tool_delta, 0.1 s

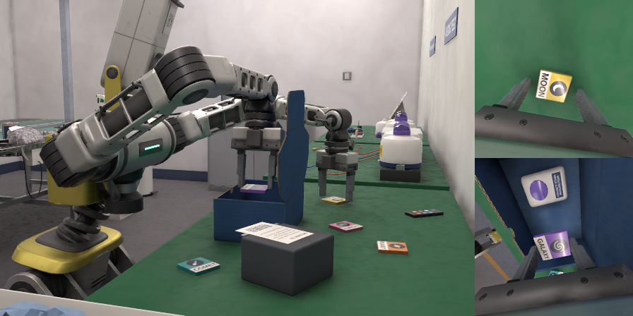R 41 220 1108, -6 98 -20, 96 0 -28, 55. L 275 310 1405, 0 100 0, 64 -1 -77, 82. Base. Camera 332, 0 15 99, 100 0 0

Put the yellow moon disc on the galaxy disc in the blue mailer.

R509500540500500500496 L500500508 B500500500
